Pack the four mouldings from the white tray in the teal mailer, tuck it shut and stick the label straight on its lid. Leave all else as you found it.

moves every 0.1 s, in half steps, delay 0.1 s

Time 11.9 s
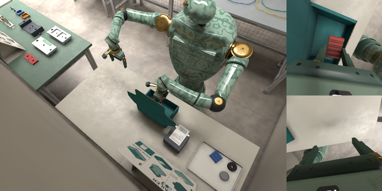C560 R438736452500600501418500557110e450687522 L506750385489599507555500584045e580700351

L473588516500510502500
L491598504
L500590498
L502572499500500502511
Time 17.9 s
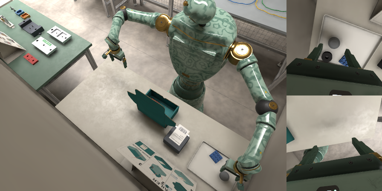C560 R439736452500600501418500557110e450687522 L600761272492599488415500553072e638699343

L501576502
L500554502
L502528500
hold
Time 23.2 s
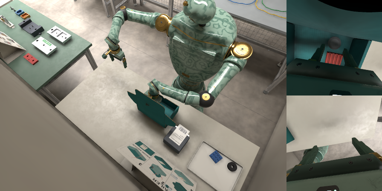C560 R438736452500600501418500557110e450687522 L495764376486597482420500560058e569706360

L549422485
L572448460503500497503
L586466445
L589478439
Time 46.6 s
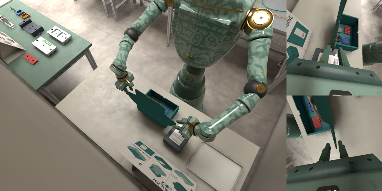C560 R462729387514598490440500420026e467683463 L530734335444571543561500580026e616674354

hold
L502500500
R500500500500500500474 L502500500500500500474
hold
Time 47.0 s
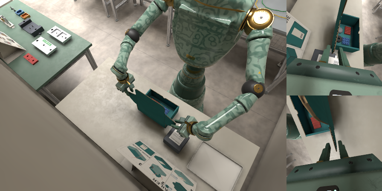C560 R463731386514598490440500420024e468685463 L529736336444571542561500580026e614675355

hold
hold
R501498502
hold
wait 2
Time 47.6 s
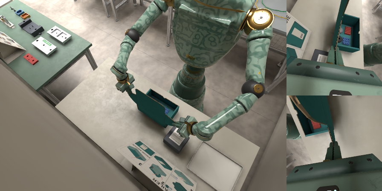C560 R463731386514598490440500420002e468685463 L529735336444571543561500580002e614675355

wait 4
R507498506500516500500e502510509 L505500505500484500500
R512498511500532500500e502514519 L509500513500468500500
R515496514500538500500 L512498519500462500500
R516498512500538500500 L511498521502462500500
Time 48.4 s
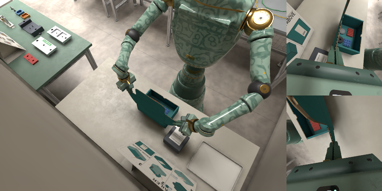C560 R464731388512599487429500430002e469686465 L530736337438571533547501588002e621675354

R514500510500538498500 L507500520502462500500
R512500509500538498500 L505498520500462500500
R514498510500538500500 L505498520500464500500
R517498508500540500500 L505498522502464500500
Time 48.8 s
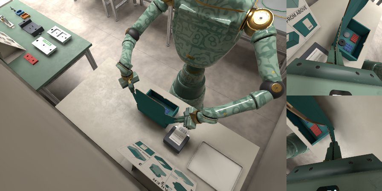C560 R467731390508598484412499453002e468688469 L531736341431571514520501598002e633673354

R517498508500540498500 L503500521502464500500
R515498506500538498500 L501498523502464500500
R516500504500538500500 L499500522502464500500
R516500504500538500500 L497500522502462500500
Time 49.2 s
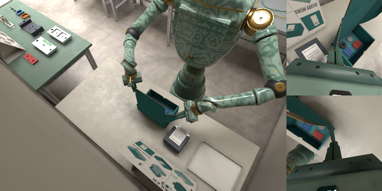C560 R470731391503598483402499480002e468689472 L532736346430571494493501600002e638671354

R516500502500538498500 L495500519502462500500
R516498502500538498500e509510496 L494498517502462500500
R516498500500538500500 L494498515501462502500
R517500498500538500500 L494500515500462502500
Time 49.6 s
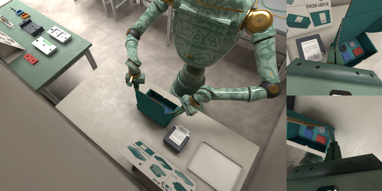C560 R474731391498598483400500508002e469691472 L531736350434571475465500594002e638682359

R515500497500538500500 L492498515500462502500
R515500497500538500500 L490498514501462502500e465540526
R515500496500538498500 L490498514501460502500e458540529
R514500493500540498500 L490500514500460500500
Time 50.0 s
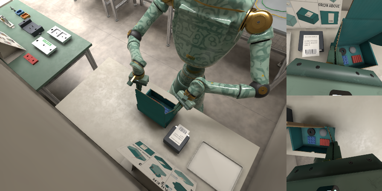C560 R477731391493598484407500536002e471692470 L529736353444571458440500580002e632692365

R514500495498540500500 L488500514500462502500
R513502497495536503500 L492502515497464505500
R517510508485526511500 L502510517487474511500
R518516519475514517500 L510518519477486519500
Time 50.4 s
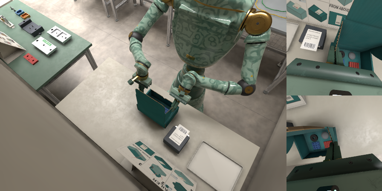C560 R481732389488598483419500559002e473693467 L526736356455568443421500562002e622701374

R518520527470506522500 L516522520472494522500e524520527
R516524527470502523500 L518522519470496523500e525516523
R514526526470502522500 L519526517470496522500e521516526
R514526526472502520528 L517526516472498520500
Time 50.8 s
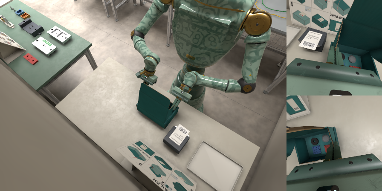C560 R485736394472589463421500561002e475699479 L529741361447546429420500560002e626705380

R508516516483502512500 L510516511482498514500
R504508507493500504500 L505508505
hold
hold
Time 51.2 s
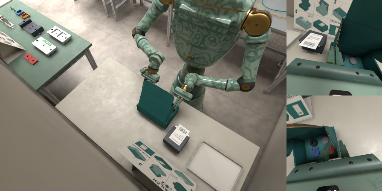C560 R486739397465582454421500561030e476701487 L531743362445533424419500558002e628708384

hold
hold
R510466519502494500503
R516434535502488500507
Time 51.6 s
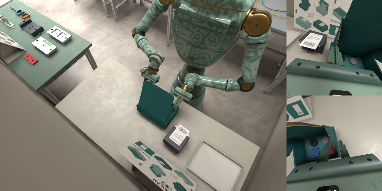C560 R487738397465582454421500561030e476701487 L531743362445533424419500558002e628708384

R505438532504478501500
R486462517508468502504
R475472508510464500500
R476474506510464500505
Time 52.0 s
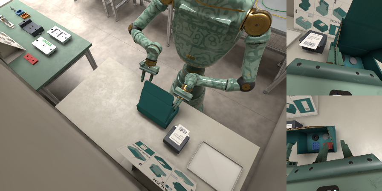C560 R486727402473583452411498545041e470697492 L531743362445533423419500558002e628708384

R475474508508464502500
R475474510508464502505
R477474509508462500500
R478476505508462500505
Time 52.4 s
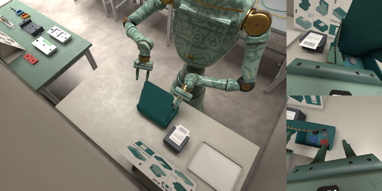C560 R481722404486586452402495519051e462687496 L531743362445533424419500558002e628708384

R477476503508464502500
R477476501508464502504
R481476495508464502500
R482476489508464502505
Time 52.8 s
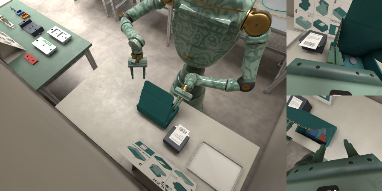C560 R476717405498589455401493491060e457680498 L531743362445534424419500558002e628708384

R483478484508464502500
R485478478508464500505
R484478471510464502500
R488478464508464502505
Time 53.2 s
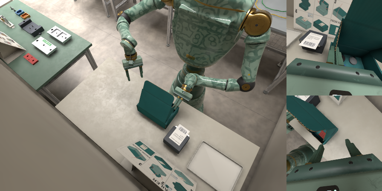C560 R472712401509592461407494465070e455675493 L531743362445534424419500558002e628708384

R492478457508464502500
R495480452508464502504
R507482446508464502500
R523484440508466502500
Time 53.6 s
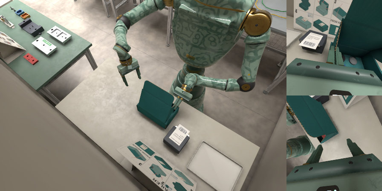C560 R471708391518594470420496440079e455673479 L531743362445534424419500558002e628708384

R549492436505472503500
R571502435505478503500
R587510437504482501500
R590510442502486500500
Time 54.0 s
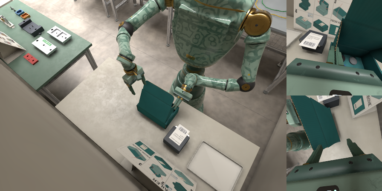C560 R482707377522595479434499425079e461670461 L531743362445534424419500558002e628708384

R584514459502488500500
R575518479500492502500
R556528505500496500500
R538536528e506536518
